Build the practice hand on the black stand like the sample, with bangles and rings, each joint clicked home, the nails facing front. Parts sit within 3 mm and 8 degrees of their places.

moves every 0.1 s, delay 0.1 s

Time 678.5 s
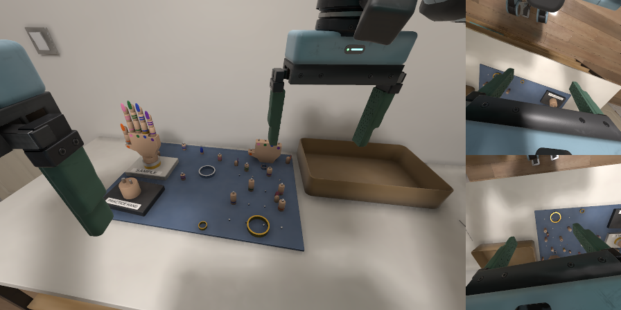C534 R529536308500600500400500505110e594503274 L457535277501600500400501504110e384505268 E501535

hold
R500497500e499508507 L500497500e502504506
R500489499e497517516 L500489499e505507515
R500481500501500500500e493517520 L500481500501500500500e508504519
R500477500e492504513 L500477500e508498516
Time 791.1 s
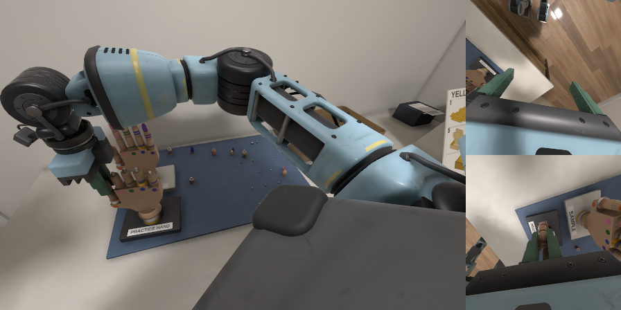C539 R430585322499600504483496598016e505531340 L432533227501600500438501422110e391515173 E448540

hold
R500509501
R500513501
R500518501
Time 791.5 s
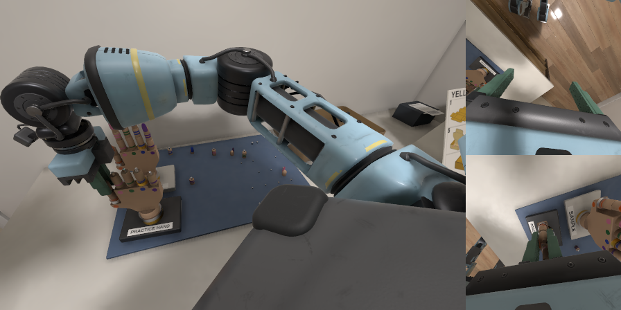C539 R430585322499600504483496598016e505531340 L432533227501600500438501422110e391515173 E448540

hold
hold
R500507501
R501500501
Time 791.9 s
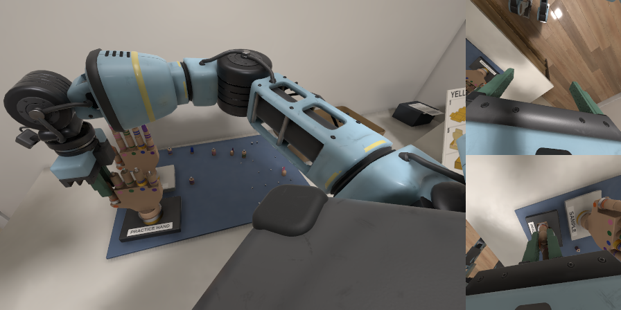C539 R429586322498600504483496598016e504531341 L432533227501600501438501422110e391515173 E448540

R501499500
R500499500500500500500
hold
hold
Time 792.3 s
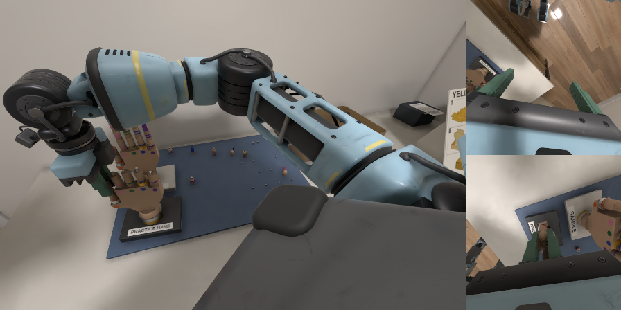C540 R430586322499600504483496598016e505531340 L432533227501600500438501422110e392515173 E448540

R500499500500500500518
hold
hold
hold
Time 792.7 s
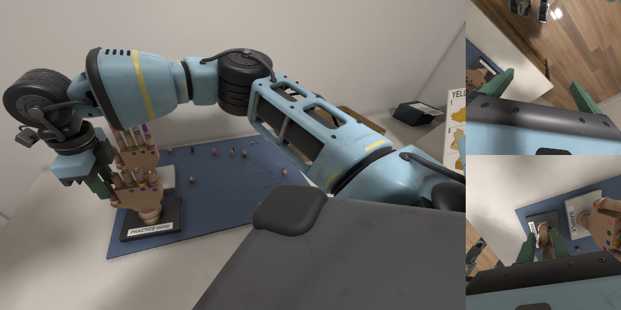C540 R430585322499600504483496598034e505531340 L432533227501600500438501422110e392515173 E448540

R500498500
R500487500
R500473500
R502460502500498500500e502479496
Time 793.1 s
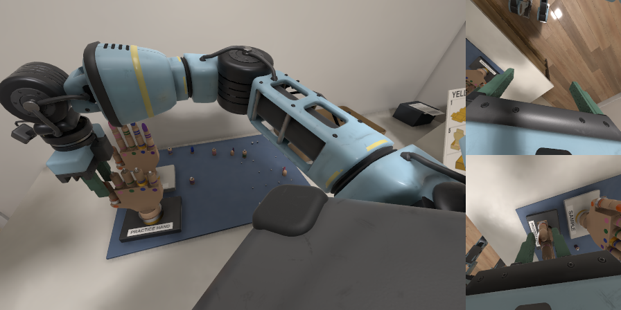C540 R430582322499600504483496598034e505530340 L432533227501600500438501422110e392515173 E448540

R505455505500495500500e504475496
R515460514500492499500
R525473524499491499497
R531495531499490499500
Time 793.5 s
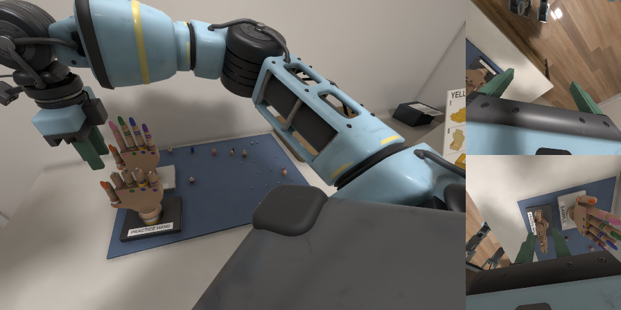C539 R434564326499600503474496597034e508521340 L432533227501600500438501422110e392515173 E448540

R533513534499490499500
R532526532499490499500
R529533529499490499500
R527537526500490499500
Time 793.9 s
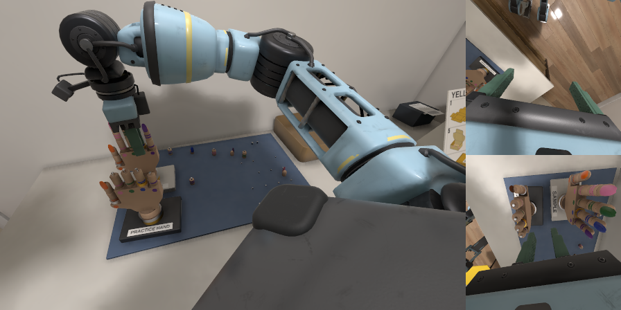C540 R448571340500600502460498592031e523526347 L432533227501600500438501422110e391515173 E448540

R526540525500491500500
R524541523499491500500
R522543522499490499500e523516506
R519542520500490499500
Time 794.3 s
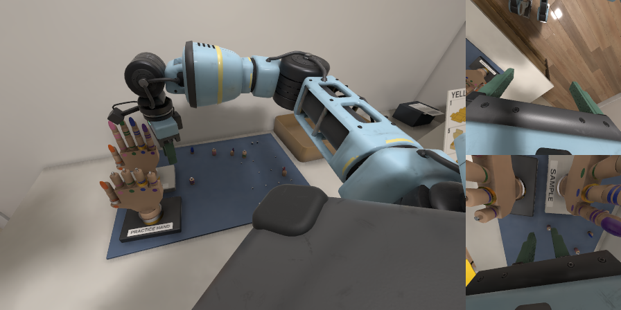C540 R460588350500600501447499585031e536535352 L432533227501600500438501422110e391515173 E448540

R518541518500491500500
R514537513499493500500
R509527508500495500500
R504515504500497500500
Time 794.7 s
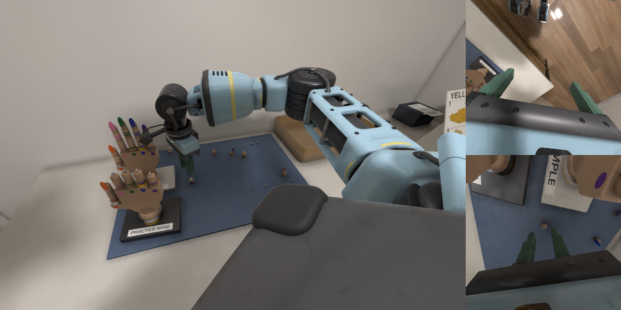C540 R466605356500600500437500578031e543542353 L432534227501600500438501422110e391516173 E448540

hold
hold
hold
R500513500
R500525500
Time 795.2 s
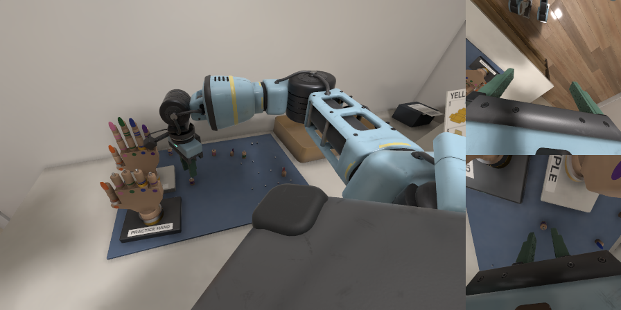C540 R467608357500600500436500577031e544544354 L432534227501600500438501422110e391516173 E448540

R500526500
R500520500
R500514500
R500509500
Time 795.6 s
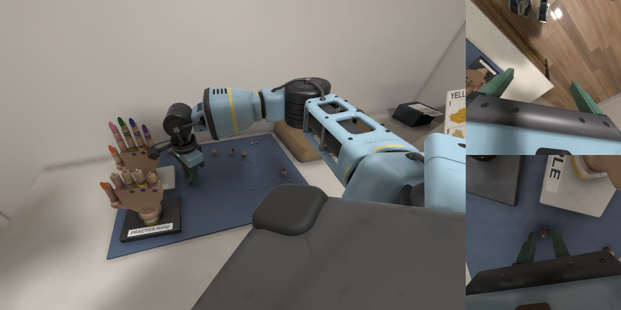C540 R467618357500600500436500577031e543548353 L432534227501600500438501422110e391516173 E448540

R499504500
hold
hold
R500500500500500500470
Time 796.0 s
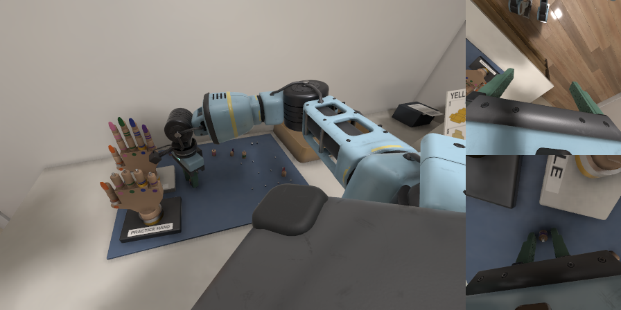C540 R467620357500600500436500577031e543549353 L432534227501600500438501422110e391516173 E448540

hold
hold
hold
hold
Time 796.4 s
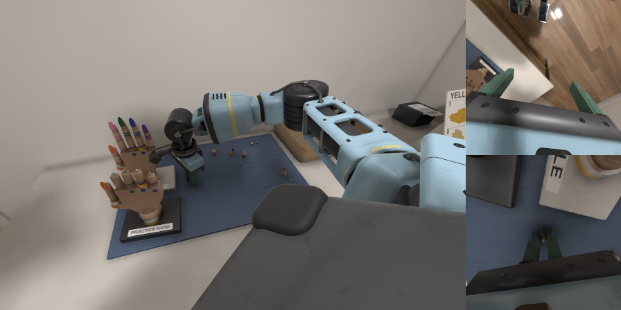C540 R467620357500600500436500577015e543549353 L432534227501600500438501422110e391516173 E448540

hold
R500488499500502500500
R499475496500504500500
R496464490500507500500e497483500
R494461483500510500500
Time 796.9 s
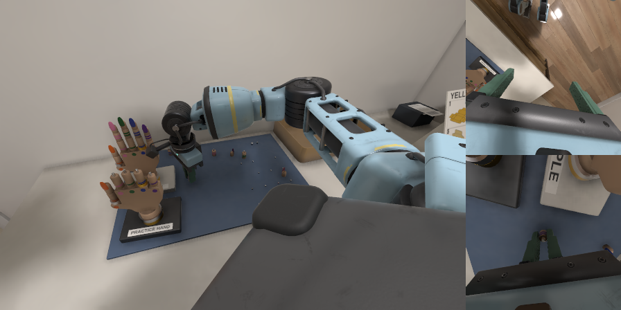C540 R467613356500600500439500579015e543548354 L432534227501600500438501422110e391516173 E448540

R491458478500512500500
R491459476500512499500
R490459475500512499500
R490460474500512500500
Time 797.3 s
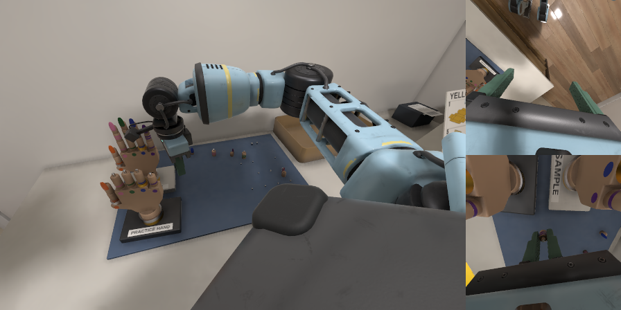C540 R463595347500600500454500589015e540540353 L432534227501600500438501422110e391516173 E448540

R489460473500512500500e485479495 Le501500500
R489461473499512500500e484478494
R490463473499512500500e483479493 Le500502502
R490466474500511500500
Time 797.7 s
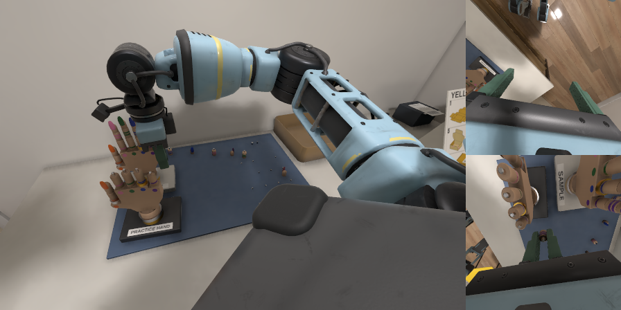C540 R458578335500600500471500596015e534531351 L432533227501600500438501422110e391515172 E448540

R491477477500509499500
R492485483500507500500
R496494490
R499498497
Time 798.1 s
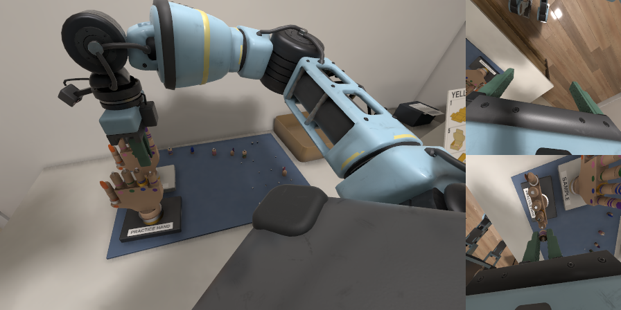C539 R454568326501600500483500599015e527524348 L432533227501600500438501422110e392515173 E448540

hold
hold
R499509500
R499517501
R500517501
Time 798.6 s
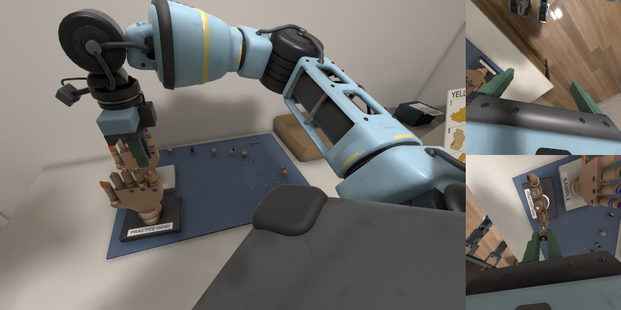C539 R454569326500600500483500599015e527525348 L432533227501600500438501422110e391515173 E448540

R501512500
R501507500
R501503501
R500502501500500499500
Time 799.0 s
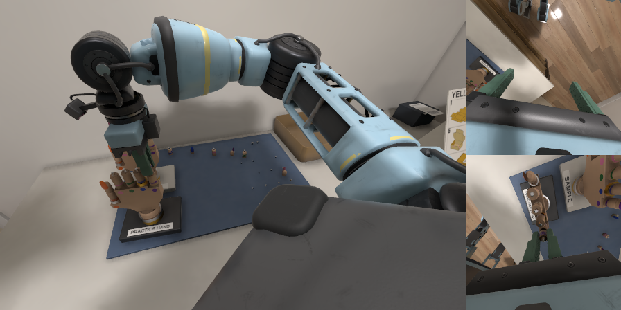C540 R454574326500600500483500599015e527527349 L432533227501600500438501422110e391515173 E448540

R499502502
R499503501
R498503499
R500503498
